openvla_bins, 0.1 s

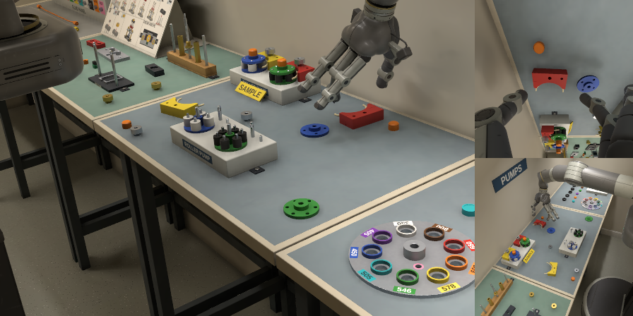R 259 -152 1434, -8 73 67, -87 28 -41, 100, tips 0 -63 176, 30 124 157, 0 61 178, -30 125 157. Base. Camera 602, -10 -89 -44

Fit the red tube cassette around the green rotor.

130 131 130 129 127 129 167 128 128 128 128 128 128 128 128 128 128 128 128 128 128 128
